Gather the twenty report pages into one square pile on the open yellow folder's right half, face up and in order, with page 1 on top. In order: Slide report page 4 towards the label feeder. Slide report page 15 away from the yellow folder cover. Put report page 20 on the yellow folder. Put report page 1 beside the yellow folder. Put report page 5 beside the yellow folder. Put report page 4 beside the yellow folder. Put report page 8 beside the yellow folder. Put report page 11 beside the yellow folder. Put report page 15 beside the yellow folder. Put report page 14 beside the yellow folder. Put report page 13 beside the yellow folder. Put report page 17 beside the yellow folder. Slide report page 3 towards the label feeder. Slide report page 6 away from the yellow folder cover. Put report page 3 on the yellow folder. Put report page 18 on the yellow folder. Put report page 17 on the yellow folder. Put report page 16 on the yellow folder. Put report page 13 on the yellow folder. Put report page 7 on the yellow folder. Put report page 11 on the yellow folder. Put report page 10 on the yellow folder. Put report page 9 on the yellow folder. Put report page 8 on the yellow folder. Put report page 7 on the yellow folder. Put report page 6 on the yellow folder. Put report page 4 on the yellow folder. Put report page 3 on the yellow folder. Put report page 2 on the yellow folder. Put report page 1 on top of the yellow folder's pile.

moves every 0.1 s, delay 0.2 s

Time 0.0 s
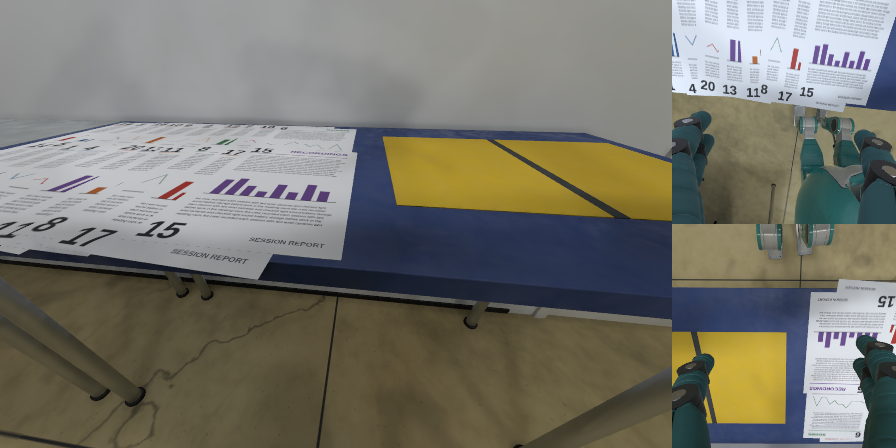C535 R519479299500600500400500506126t500425646i512574647m488574647e589448303 L441465303500600500600500494126t500575645i512426647m488426647e379442282 E503535

hold
R500498500 L500498500
R500492500e499495499 L500492499e500491498
R500484499501500500500e498488498 L500484499501500500500e500483496
R500478499e498482497 L500477499e501480498
R500473499e498478496 L500473499e502478499
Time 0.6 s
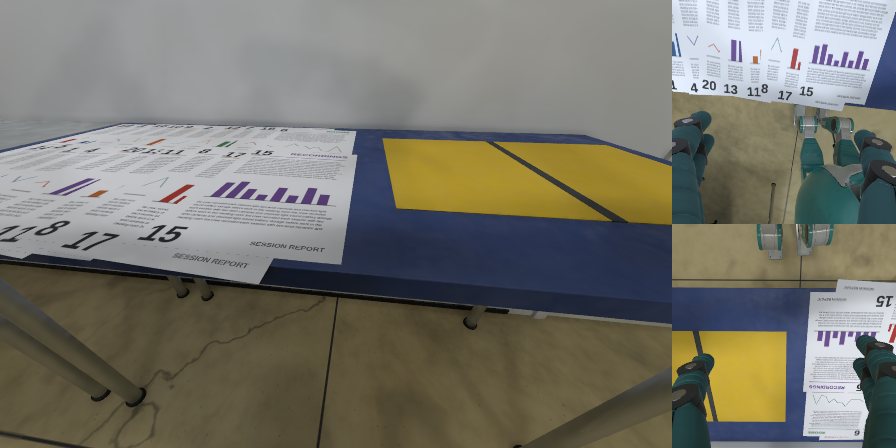C535 R519478299500600500400500506126t500425646i512574647m488574647e588449303 L441464302500600501600500494126t500575645i512426647m488426647e379443282 E503535

R500473500501500500500e499475495 L500474500e501477498
R500478500e500477494 L500478499501500500500e501478496
R500481500e501480494 L500481499e500481496
R500481499e500480493 L500481500e501481496
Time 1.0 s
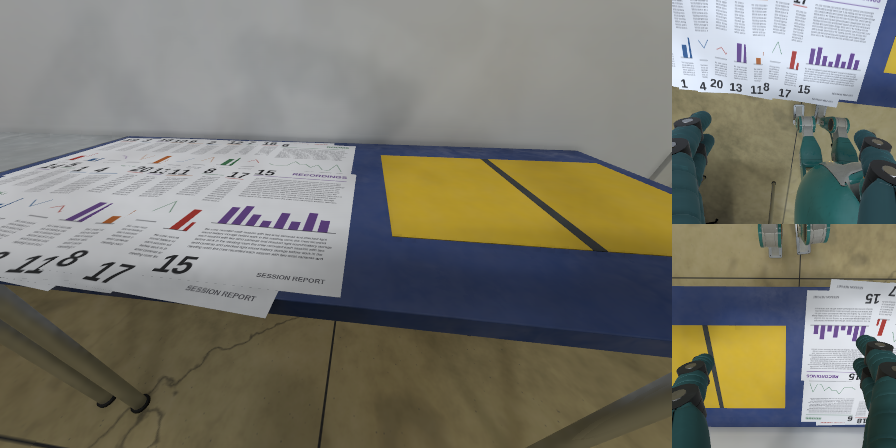C535 R519476297500600502400500506126t500425646i512574647m488574647e588449300 L441463301500600501600500494126t500575645i512426647m488426647e379443279 E503535

R500480499e501478492 L500480500e501479495
R500481500e501479491 L500481499e501480495
R500482500e501480490 L500482499e501481494
R500480500501500500500e501477488 L500479500501500500500e502479493
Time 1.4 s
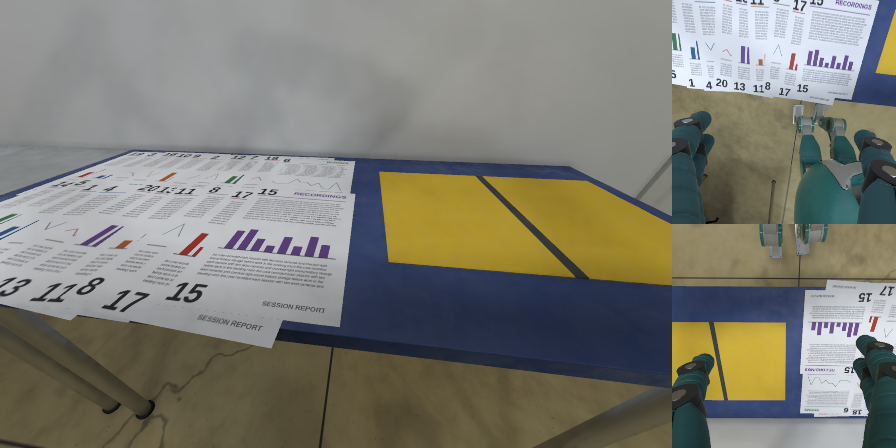C535 R518477296500600502400500506126t500425646i512574647m488574647e588449295 L441464299500600502600500494126t500575645i512426647m488426647e380444276 E503535

R500482500e501479487 L501481500e502480493
R500485500499500500500e500483486 L501485501499500500500e503482492
R500491501e501485484 L500491502e502483489
R501500502498500500500e501495489 L500500503498500500500e501491493
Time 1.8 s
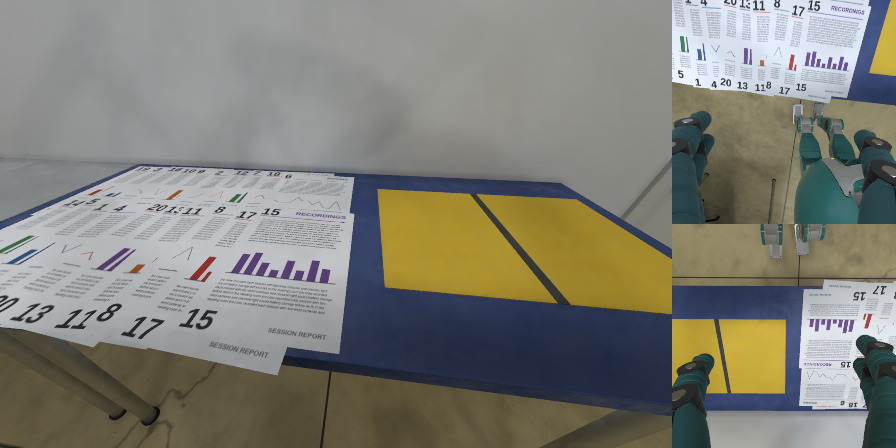C535 R518481295500600502400500506126t500425646i512574647m488574647e588452289 L441467298500600503600500494126t500575645i512426647m488426647e381447272 E503535

R501504502e500504497 L500504503
hold
hold
hold
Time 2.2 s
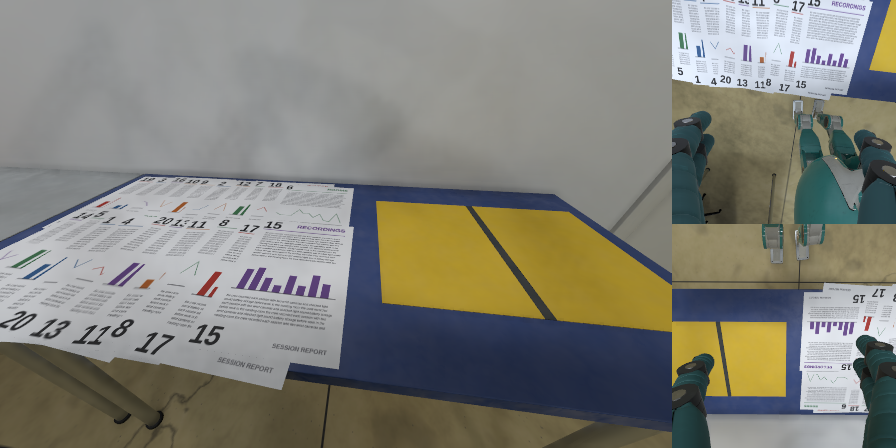C535 R518488295500600499400500506126t500425646i512574647m488574647e588456284 L441474299500600499600500494126t500575645i512426647m488426647e381450269 E503535

hold
E496500
E488501
E484501
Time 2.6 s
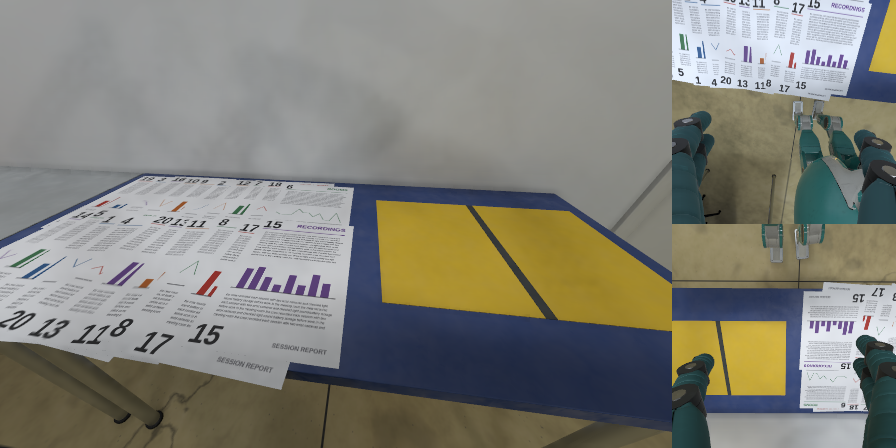C535 R518487295500600500400500506126t500425646i512574647m488574647e588456285 L441473299500600500600500495126t500575645i512426647m488426647e381449269 E503535

hold
hold
hold
hold
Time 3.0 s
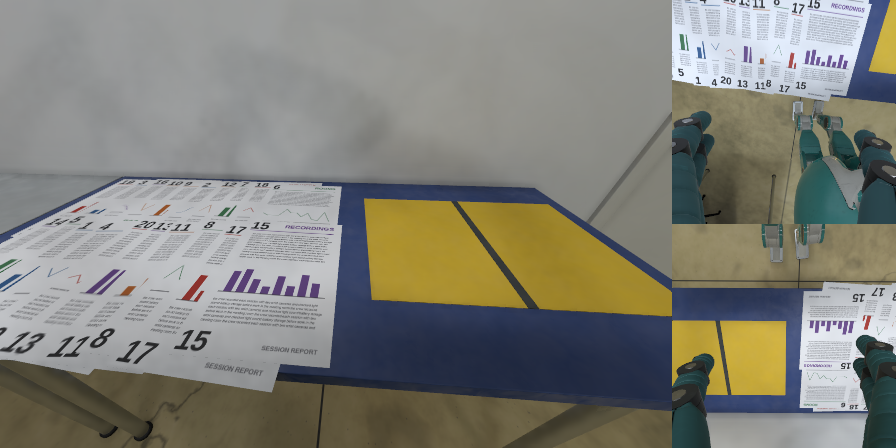C535 R515487296500600500400500501126t500425646i512574647m488574647e585456289 L437473295500600500600500500126t500575645i512426647m488426647e379449262 E500535

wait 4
B499502500
B498505500
B497508499
B496511499
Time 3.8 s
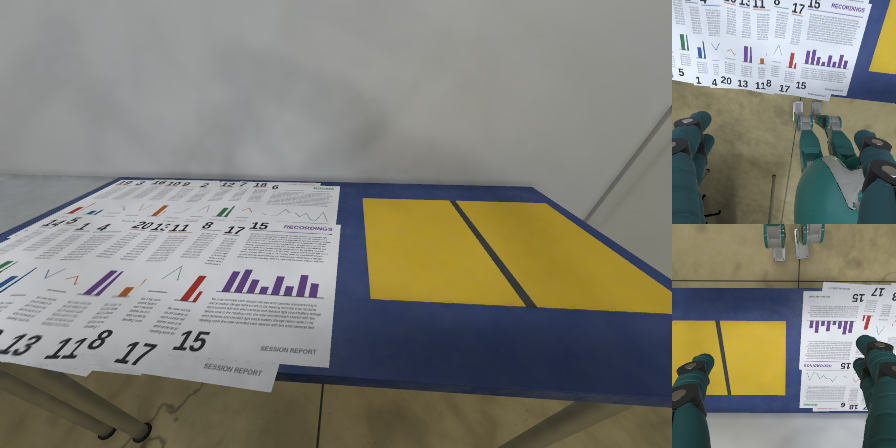C535 R515487296500600500400500500126t500425646i512574647m488574647e585456290 L437473295500600500600500500126t500575645i512426647m488426647e379449262 E500535

R499500500 B495515499
B493518498
B492520498
B492522498
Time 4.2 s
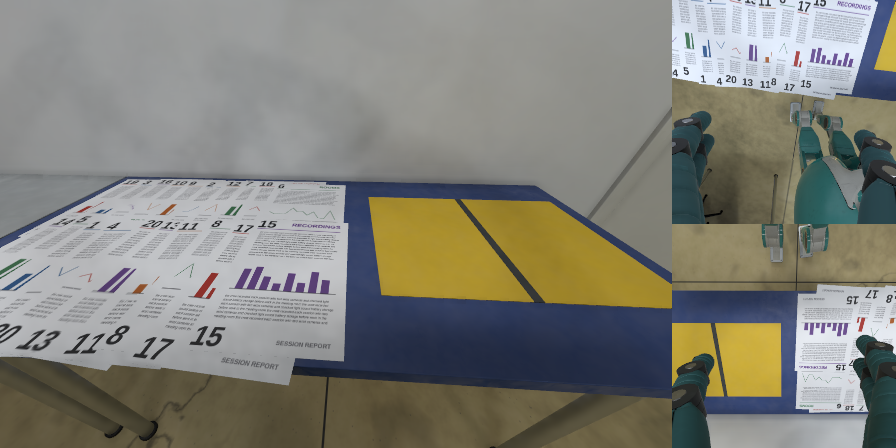C535 R515487296500600500400500500126t500425646i512574647m488574647e585456290 L437473295500600500600500500126t500575645i512426647m488426647e380449262 E500535

B491524498
B490527498
B489529498
B488531497
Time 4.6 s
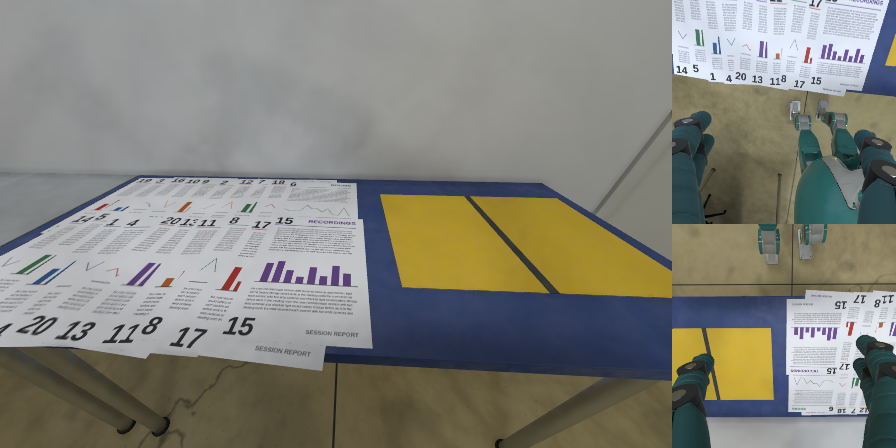C535 R515487296500600500400500500126t500425646i512574647m488574647e586456290 L437473295500600500600500500126t500575645i512426647m488426647e380449262 E500535

B487533497
B487535497
B486536497
B486537497
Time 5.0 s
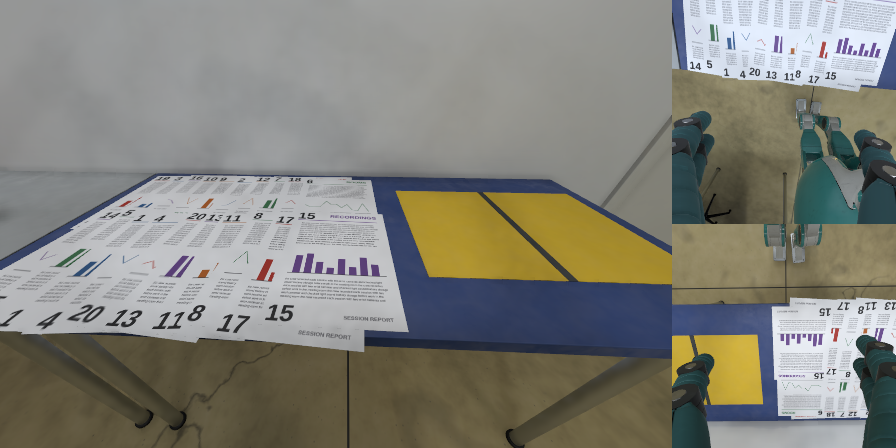C535 R515487296500600500400500500126t500425646i512574647m488574647e586456291 L437473295500600500600500500126t500575645i512426647m488426647e381449263 E500535

B486537497
B486538497
B485538496
B485539496
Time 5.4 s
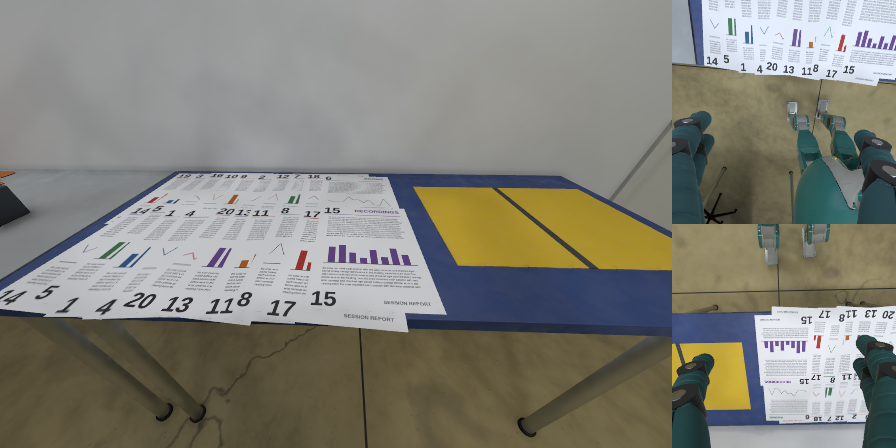C535 R515487296500600500400500500126t500425646i512574647m488574647e586456291 L437473295500600500600500500126t500575645i512426647m488426647e381449263 E500535

B485539497
B486538497
B486537497
B486536497
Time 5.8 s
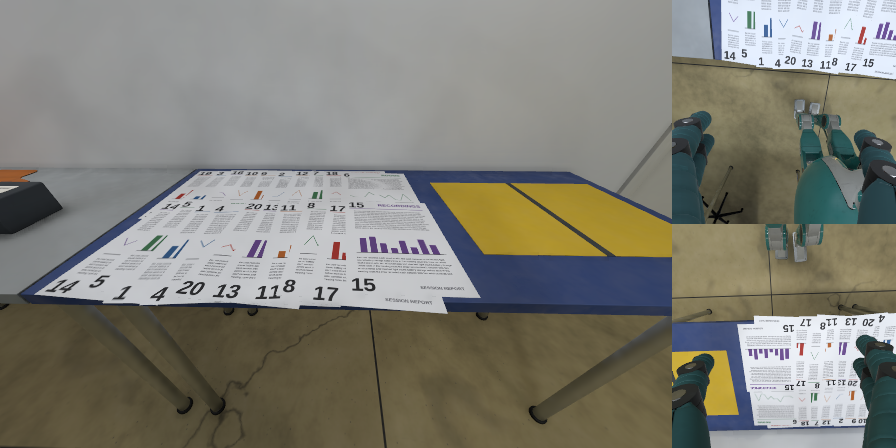C535 R515487296500600500400500500126t500425646i512574647m488574647e587456291 L437473295500600500600500500126t500575645i512426647m488426647e381449263 E500535

B487535497
B487534497
B488532497
B489531497
